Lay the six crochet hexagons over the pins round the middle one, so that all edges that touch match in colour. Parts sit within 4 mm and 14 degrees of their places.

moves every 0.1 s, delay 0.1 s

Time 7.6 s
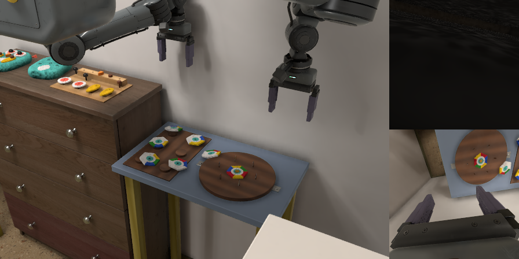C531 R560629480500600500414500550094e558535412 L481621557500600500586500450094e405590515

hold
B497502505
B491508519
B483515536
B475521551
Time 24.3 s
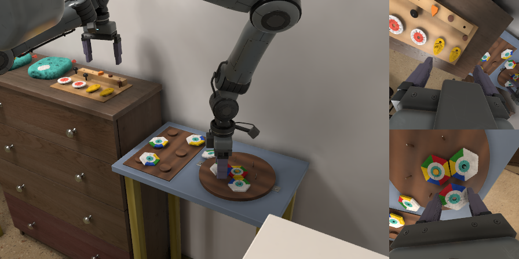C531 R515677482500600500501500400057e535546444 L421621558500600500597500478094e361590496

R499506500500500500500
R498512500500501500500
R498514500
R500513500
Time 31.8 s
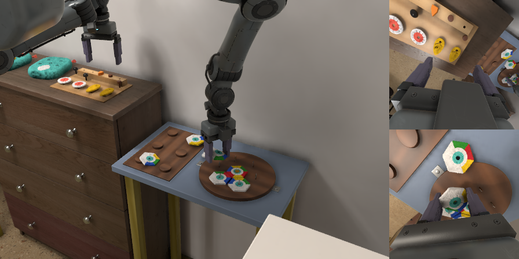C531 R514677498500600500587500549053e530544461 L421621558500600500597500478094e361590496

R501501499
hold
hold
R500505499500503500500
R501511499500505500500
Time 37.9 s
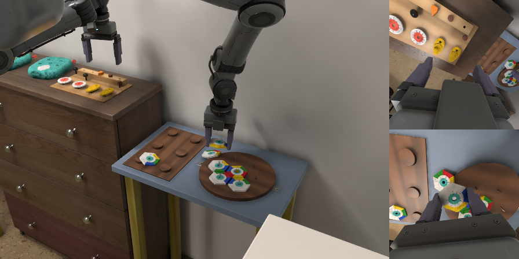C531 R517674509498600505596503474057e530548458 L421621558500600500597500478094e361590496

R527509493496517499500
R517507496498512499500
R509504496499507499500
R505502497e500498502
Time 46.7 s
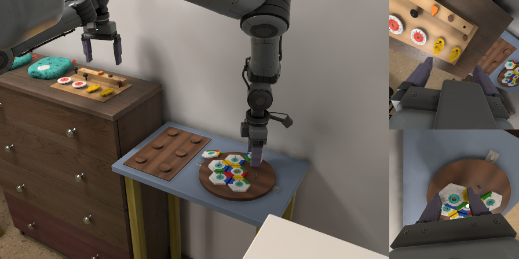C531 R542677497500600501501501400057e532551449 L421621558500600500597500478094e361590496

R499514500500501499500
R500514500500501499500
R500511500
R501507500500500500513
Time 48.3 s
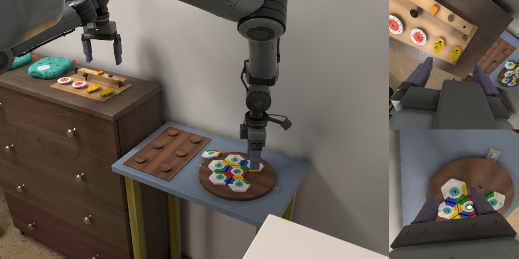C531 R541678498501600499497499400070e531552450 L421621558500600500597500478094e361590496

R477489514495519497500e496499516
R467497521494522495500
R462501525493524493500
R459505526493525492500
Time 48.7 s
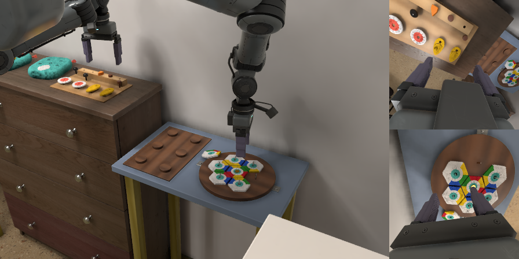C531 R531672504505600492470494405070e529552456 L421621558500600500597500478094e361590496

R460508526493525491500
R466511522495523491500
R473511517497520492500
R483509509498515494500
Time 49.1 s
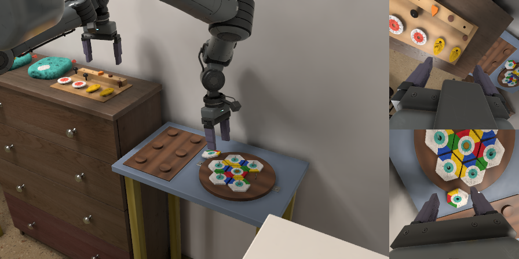C531 R514675515512597480437492423070e515561473 L421621558500600500597500478094e361590496

R490506506499509497500
R496503503499504498500
hold
R500500500500500500500
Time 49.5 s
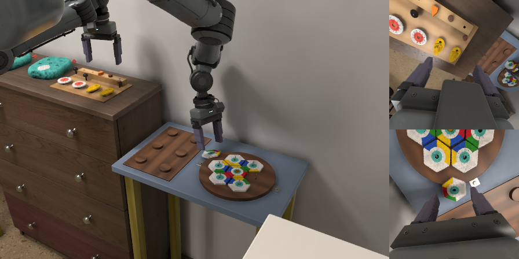C531 R509678518515596475425495434070e507565480 L421621558500600500597500478094e361590496

hold
hold
R501506498
R502511497
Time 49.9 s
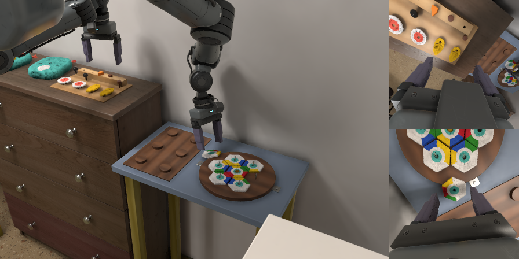C531 R509678518515596475425495434070e507565480 L421621558500600500597500478094e361590496

R502513496
R502513497501499500500
R502510497
R501505498500500500487
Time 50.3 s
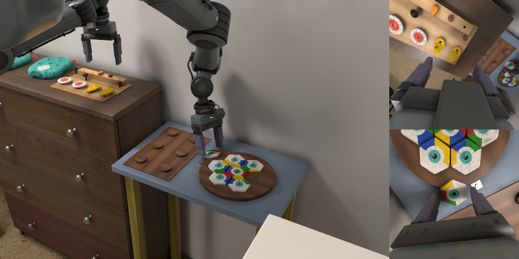C531 R510683517515596476425495434070e504568479 L421621558500600500597500478094e361590496

R500502500
R500501500
R500501500
hold
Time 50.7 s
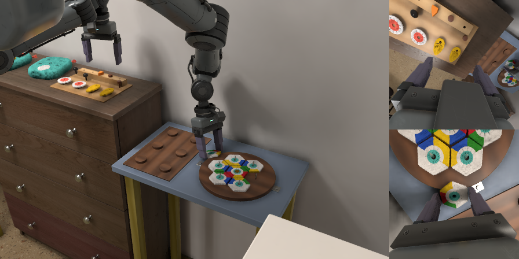C531 R510685516515596476425495434058e504569479 L421621558500600500597500478094e361590496

hold
hold
hold
hold
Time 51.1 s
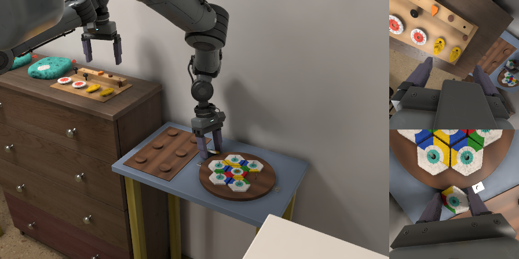C531 R510685516515596476425495434057e503569480 L421621558500600500597500478094e361590496

R500499500500500500496
hold
hold
hold
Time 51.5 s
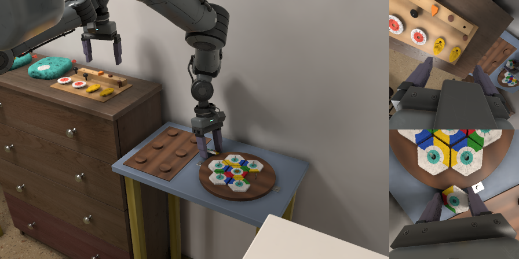C531 R510685516515596476425495434055e504569480 L421621558500600500597500478094e361590496

hold
hold
hold
hold
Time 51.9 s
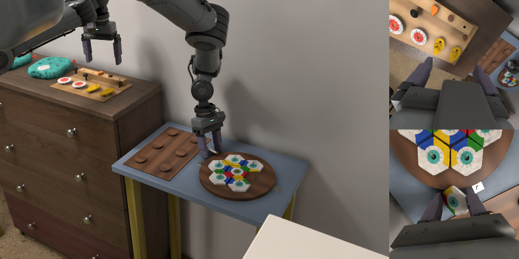C531 R510685516515596476425495434053e504569480 L421621558500600500597500478094e361590496

hold
R499500499500500500510
R497500497500500500522
R497499497
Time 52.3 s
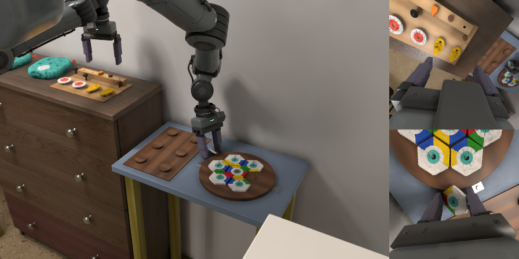C531 R510685516515596476425495434053e504569479 L421621558500600500597500478094e361590496

R498499497
R499499499
hold
hold
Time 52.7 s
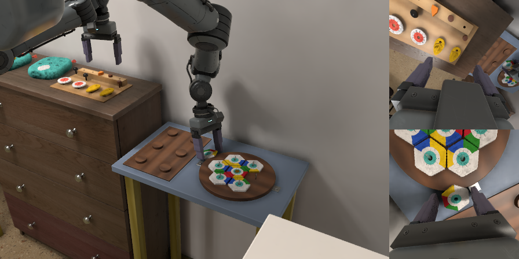C531 R509685515515596476425495434075e505568478 L421621558500600500597500478094e361590496

hold
hold
hold
R498502501502500501495
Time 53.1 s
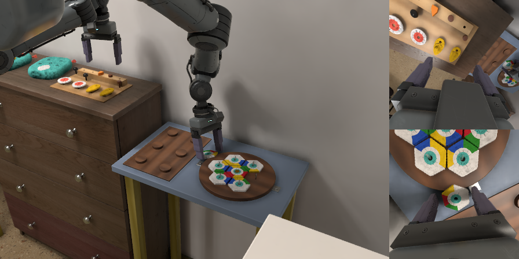C531 R509685515515596476425495434075e505568478 L421621558500600500597500478094e361590496

R496503502503499502500
R496503501503499503500
R496502502
R498501500501499501487
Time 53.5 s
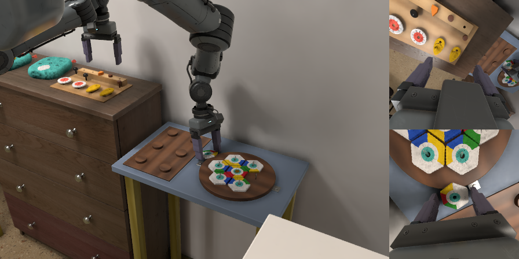C531 R507686516512597479426495433070e507568477 L421621558500600500597500478094e361590496

R499501500
hold
hold
hold
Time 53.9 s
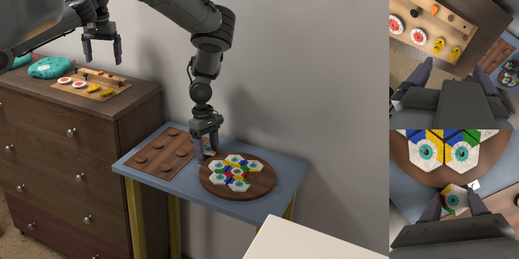C531 R507686516512597480426495432057e507569476 L421621558500600500597500478094e361590496

R500500499500500500513
hold
hold
R499500500
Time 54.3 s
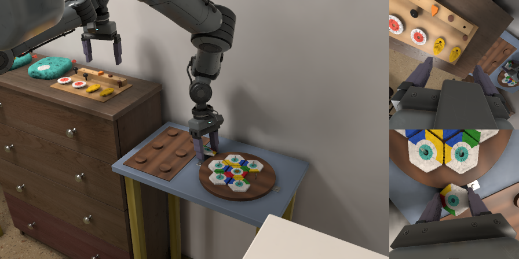C531 R507686516512597480426495432057e507569476 L421621558500600500597500478094e361590496

hold
hold
hold
hold
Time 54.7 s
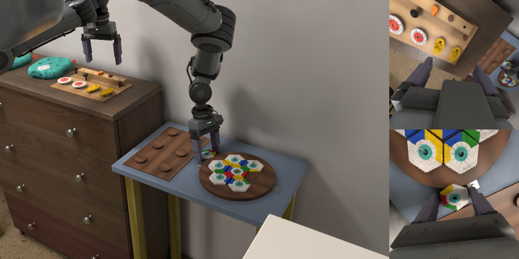C531 R507686516512597480426495432070e507569476 L421621558500600500597500478094e361590496

hold
hold
R499501501504499506500
R497501502507498511500
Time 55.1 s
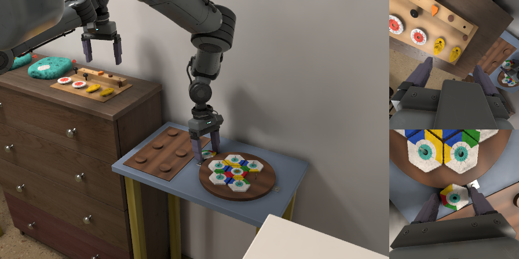C531 R507686516512597480426495432070e507569476 L421621558500600500597500478094e361590496

R499500501507498511500
R498500503506498508500
R498500501503498504500
R499500500
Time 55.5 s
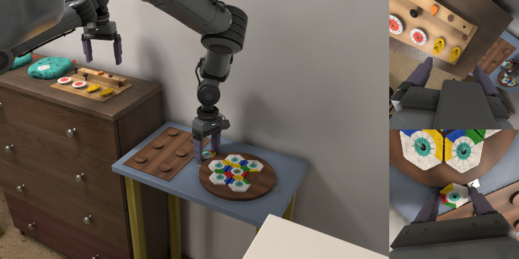C531 R506686517498599490430492429070e513567469 L421621558500600500597500477094e361590496

hold
R500500501500501500488
R500500500
R500501500
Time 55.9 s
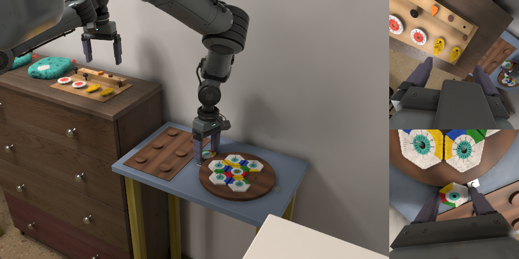C531 R506686517497600491430491429070e514567469 L421621558500600500597500478094e361590496

hold
R500500500
hold
hold
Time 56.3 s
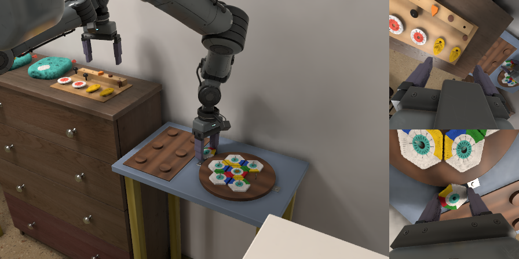C531 R506686517497600491430491429058e514567469 L421621558500600500597500478094e361590496

hold
hold
R501500501501500500509
R502500503
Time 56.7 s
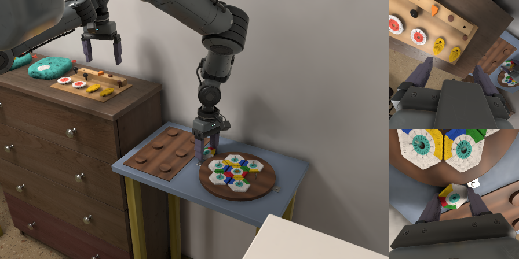C531 R506686517497600491430491429058e514567469 L421621558500600500597500478094e361590496

R505500506502500500500
R508500510503500499500
R511501513504500498500
R511501514505499499500
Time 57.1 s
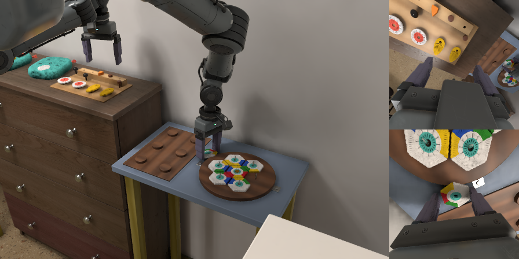C531 R508687519498600494430494429067e514567469 L421621558500600500597500478094e361590496

R510501512504500499500
R508501509503500499500
R504501506502500499500
hold
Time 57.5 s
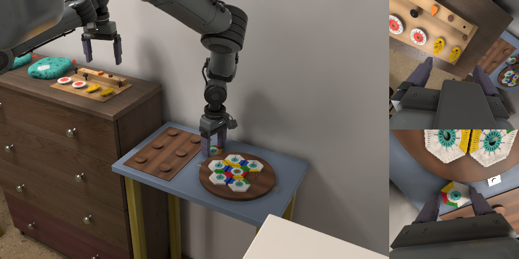C531 R512687525499600500430499429067e513567470 L421621558500600500597500478094e361590496

hold
hold
R499501498500497500500
R498501496500495500491
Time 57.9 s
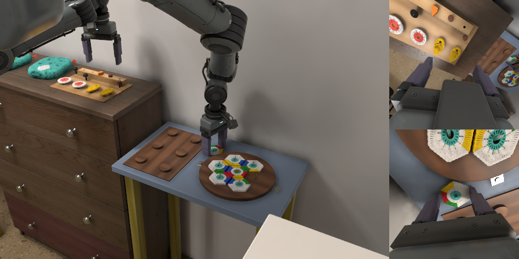C531 R513687525500600500430500429067e513567470 L421621558500600500597500478094e361590496

hold
hold
hold
R500501500500500500497
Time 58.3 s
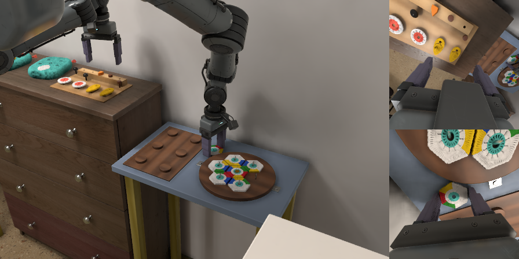C531 R512687524500600500433500426059e513567469 L421621558500600500597500478094e361590496

hold
R500500500
hold
hold
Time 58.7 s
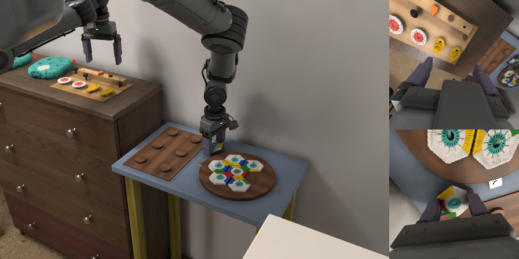C531 R512688524500600500433500426056e513567469 L421621558500600500597500478094e361590496

R500495500
R499491500500499500500
R494489499500495500500e508491499
R487490497500489500500
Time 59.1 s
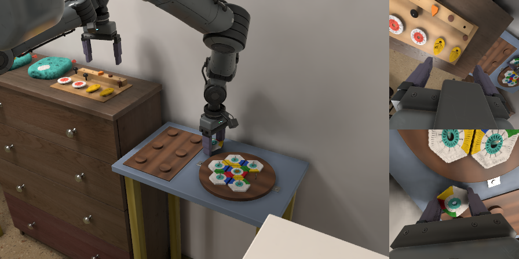C531 R512686524500600500434500425056e515566469 L421621558500600500597500478094e361590496

R476492494500480500500
R467495491500473500500
R462498491500469500500
R461500491500469500500
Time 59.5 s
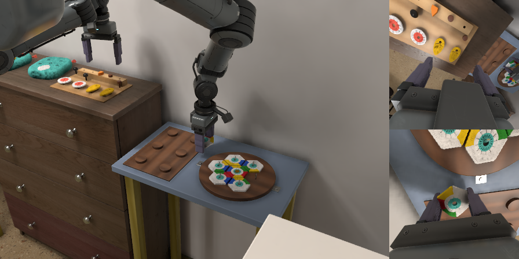C531 R502682522500600500457500410056e518563468 L421621558500600500597500478094e361590496

R467501493500473500500
R474504494500478500500
R483507495500486500500
R490509497499492500500
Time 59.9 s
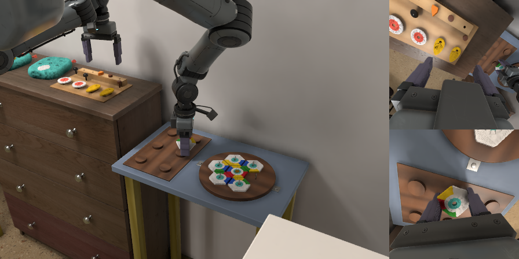C531 R488683518500600501498501400056e516563470 L421621558500600500597500478094e361590496

R496508499
R499505500
hold
R500501500
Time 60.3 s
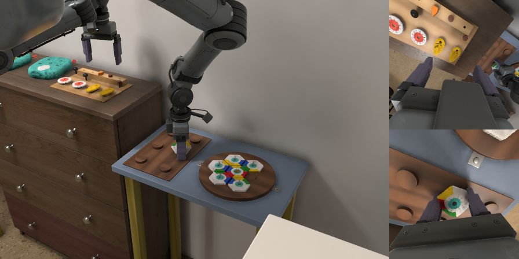C531 R485686518500600500505500400056e514565471 L421621558500600500597500478094e361590496

hold
hold
R500500500501500500516
R500499500501499500500
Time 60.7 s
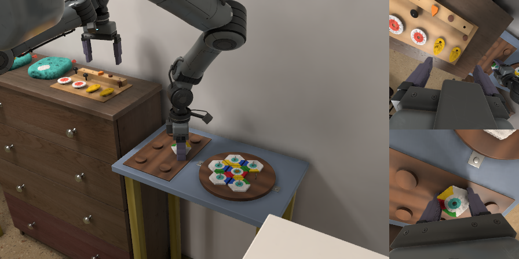C531 R485686518500600500505500400056e513565471 L421621558500600500597500478094e361590496

R501494500500495500500
R500489501500488500500
R500489500500474500500e505486506
R500492499500461500500
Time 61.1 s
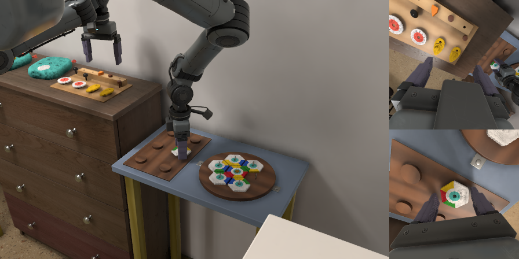C531 R485683518500600501520501402072e515563471 L421621558500600500597500478094e361590496

R501495500500456500500
R500498500500457500500
R500499500500463500500
R500500500500471500500
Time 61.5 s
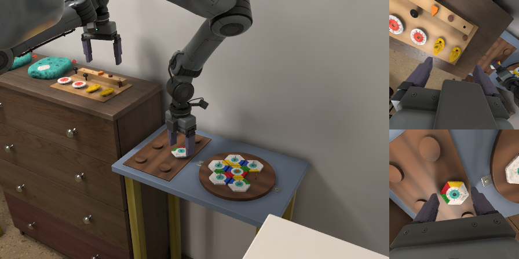C531 R485681518500600501575501433072e516558475 L421621558500600500597500478094e361590496

R500501500500484500500
hold
hold
hold
R500504500500496500500
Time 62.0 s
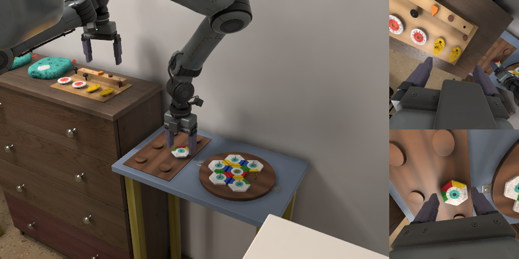C531 R485681518500600500587501450072e516556477 L421621558500600500597500478094e361590496

R500508500500493499486
R500506500500495499500
R500502500
R501501499
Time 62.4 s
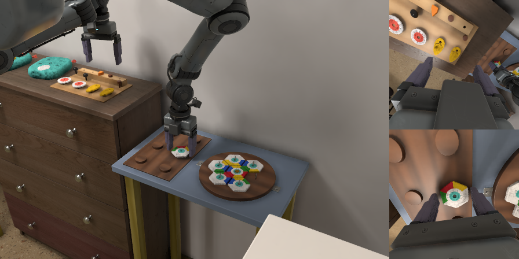C531 R485683518500600500590500456072e514557478 L421621558500600500597500478094e361590496

hold
R500500500
hold
hold
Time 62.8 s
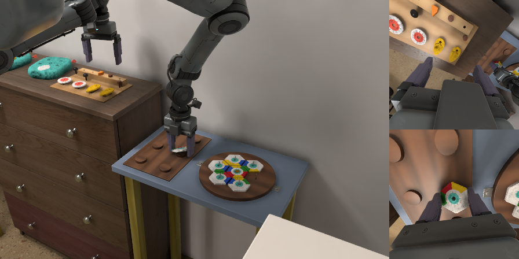C531 R485684517500600500590500456058e514558478 L421621558500600500597500478094e361590496

hold
hold
R500502500499500501500
R500504499
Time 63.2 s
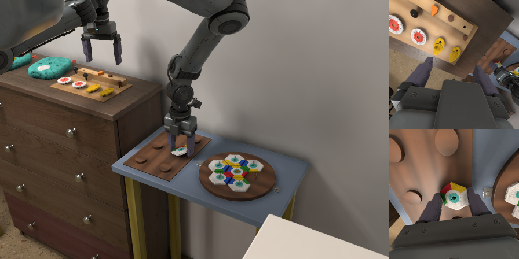C531 R485684517500600500590500456058e514558478 L421621558500600500597500478094e361590496

R500504499
R499503499
R500503500
R500503501
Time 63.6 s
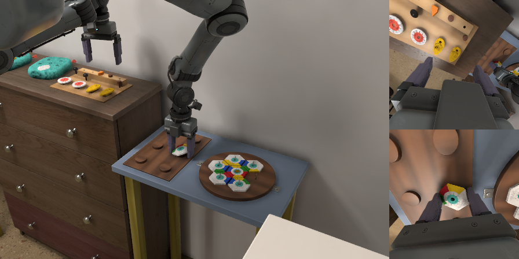C531 R485685517499600499590500456058e513559478 L421621558500600500597500478094e361590496

hold
hold
hold
hold
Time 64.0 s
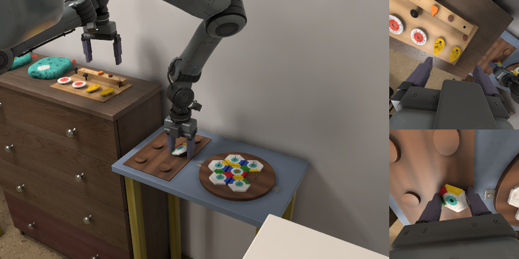C531 R485686517500600499590500456058e513559478 L421621558500600500597500478094e361590496

hold
R500497500501500500509
R500494500
hold
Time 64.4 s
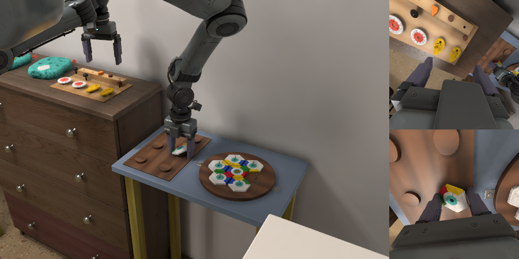C531 R485685517499600500590501456058e513559478 L421621558500600500597500478094e361590496

R499499501
R499500500
hold
hold
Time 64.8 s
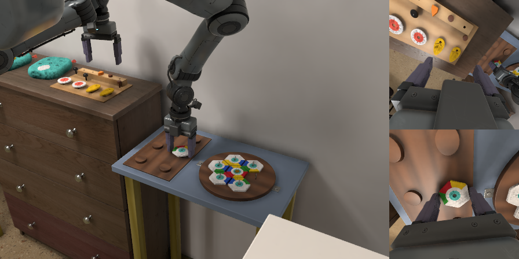C531 R485684518499600500590501456067e514558478 L421621558500600500597500478094e361590496

hold
R502500502500491499500e498496506
R503499503499483499497
R501499503500488500500
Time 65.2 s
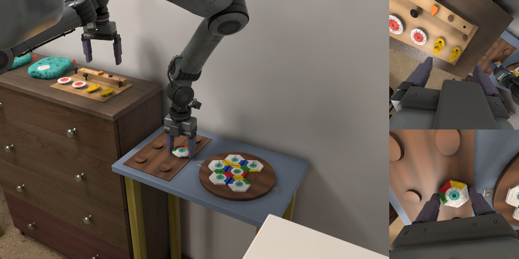C531 R485684517500600500592500461067e514557479 L421621558500600500597500478094e361590496

R501500501500496500500
hold
hold
R500500500500500500497
